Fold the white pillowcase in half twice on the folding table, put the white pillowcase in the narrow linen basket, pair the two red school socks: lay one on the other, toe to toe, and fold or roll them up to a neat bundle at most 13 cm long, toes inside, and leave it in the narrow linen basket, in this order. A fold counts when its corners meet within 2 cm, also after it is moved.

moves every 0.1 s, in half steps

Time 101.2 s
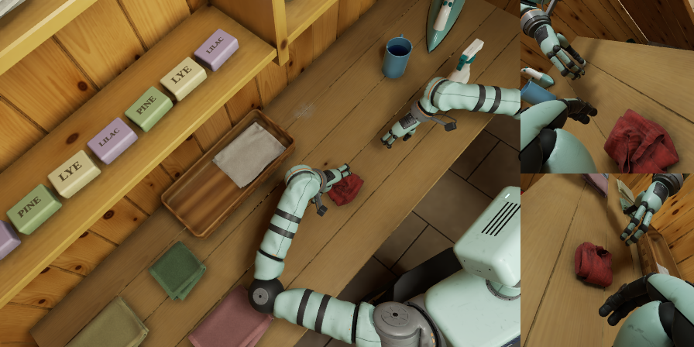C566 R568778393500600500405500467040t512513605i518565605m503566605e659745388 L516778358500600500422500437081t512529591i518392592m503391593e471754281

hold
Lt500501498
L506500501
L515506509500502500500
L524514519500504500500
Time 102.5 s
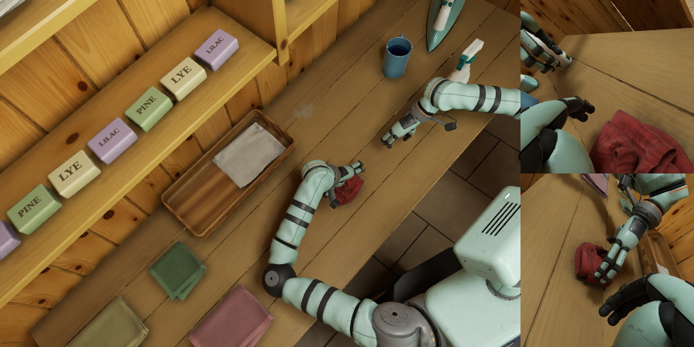C566 R568778393500600500405500467040t512513605i518565605m503566605e659745388 L527796368500600500419500441081t512531589i518390590m503389591e479767291

L502528499
L502518496
hold
L502498499
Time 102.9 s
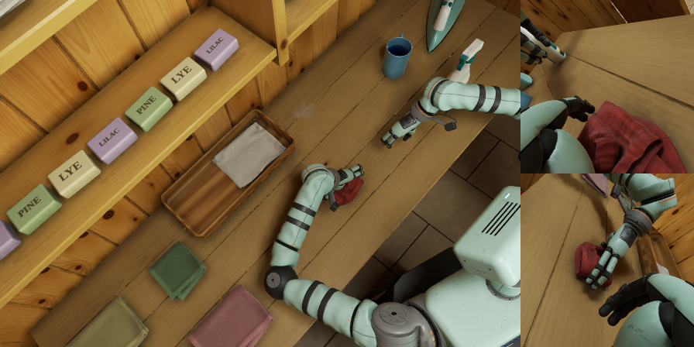C566 R568778393500600500405500467040t512513605i518565605m503566605e659745388 L527801368500600500419500441081t512531589i518390590m503389591e479770290

Lt500499502i500503502m501502502
Lt500493507i500508506m501508506
Lt500489509i500513509m500513509
Lt500490508i500512509m500513509
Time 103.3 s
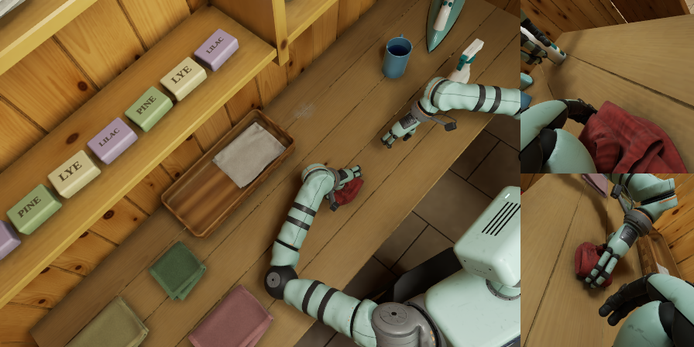C566 R568778393500600500405500467040t512513605i518565605m503566605e659745388 L528801368500600500419500441081t512524596i518399597m504398598e479770290

Lt501493505i500511508m500512508
Lt501496503i500511507m500512506
Lt500496502i500514505m500512504
Lt500495503i500515503m500512502
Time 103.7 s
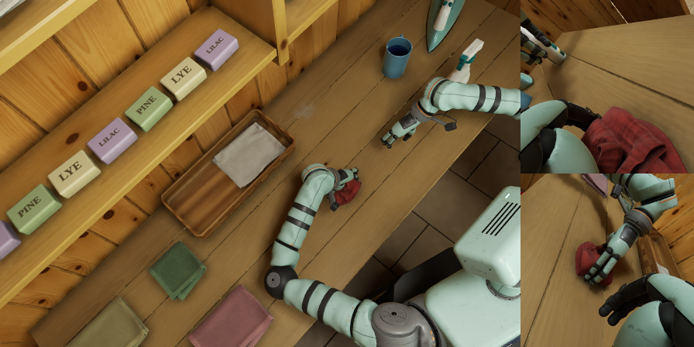C566 R568778393500600500405500467040t512513605i518565605m503566605e659745388 L528801368500600500419500441081t513517600i518413605m504413605e479770290

Lt500492503i500510501m500511500
Lt500492503i500509500m500512500
Lt500489503m500505500
Lt500490502i500506500m500505500
